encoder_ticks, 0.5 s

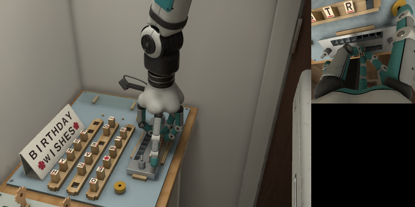R joints 29 41 121 1 18 123, 431 -201 42, 0 0 -100, -89 -46 0, 11, tips 0 -13 146, 102 -33 138, 7 10 146, -9 13 146, -102 -33 138. Torso joints 769. Base. Camera 234 445 597, 25 -78 -57, -95 -31 0
2374,2516,3428,2055,2249,3451,11,0,-13,146,102,-33,138,7,10,146,-9,13,146,-102,-33,138,769,0,0,2048

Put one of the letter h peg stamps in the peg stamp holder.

2373,2516,3428,2055,2248,3452,12,0,-14,146,102,-34,138,7,11,146,-9,14,147,-103,-33,137,769,0,0,2048
